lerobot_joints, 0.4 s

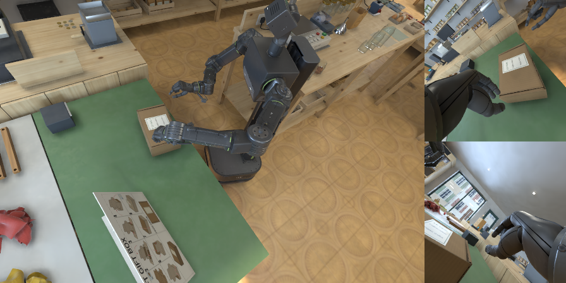R joints 30 23 -63 118 -46 -67 72, 529 -7 156, 82 9 -56, 56 4 83, 10, tips 13 23 105, 13 55 105, 6 37 62, -8 33 55, -18 33 50. L joints 104 55 -107 76 122 -60 -36, 589 296 198, -9 0 -100, -64 76 5, 18, tips 13 -24 105, 18 -55 105, 3 -55 105, -11 -55 102, -23 -57 92. Torso joints 693. Base. Camera 616 814 1036, -23 -49 -84, -97 19 16
{"right_j1.pos": 30.0, "right_j2.pos": 23.1, "right_j3.pos": -63.2, "right_j4.pos": 118.4, "right_j5.pos": -46.5, "right_j6.pos": -67.5, "right_j7.pos": 72.5, "right_grip.pos": 13, "right_thumb_x.pos": 12.5, "right_thumb_y.pos": 23.0, "right_thumb_z.pos": 104.5, "right_index_x.pos": 13.0, "right_index_y.pos": 55.0, "right_index_z.pos": 105.1, "right_middle_x.pos": 5.5, "right_middle_y.pos": 36.5, "right_middle_z.pos": 61.9, "right_ring_x.pos": -8.5, "right_ring_y.pos": 33.4, "right_ring_z.pos": 55.2, "right_little_x.pos": -18.2, "right_little_y.pos": 32.9, "right_little_z.pos": 49.9, "left_j1.pos": 104.0, "left_j2.pos": 55.3, "left_j3.pos": -107.0, "left_j4.pos": 75.9, "left_j5.pos": 121.5, "left_j6.pos": -60.0, "left_j7.pos": -36.1, "left_grip.pos": 23, "left_thumb_x.pos": 12.6, "left_thumb_y.pos": -24.0, "left_thumb_z.pos": 104.7, "left_index_x.pos": 17.7, "left_index_y.pos": -54.9, "left_index_z.pos": 105.4, "left_middle_x.pos": 3.3, "left_middle_y.pos": -54.7, "left_middle_z.pos": 105.0, "left_ring_x.pos": -10.7, "left_ring_y.pos": -55.0, "left_ring_z.pos": 102.4, "left_little_x.pos": -22.9, "left_little_y.pos": -56.8, "left_little_z.pos": 91.8, "t1.pos": 692.9, "forward.pos": 0.0, "left.pos": 0.0, "turn_left.pos": 0.0}

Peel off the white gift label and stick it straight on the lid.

{"done": true}
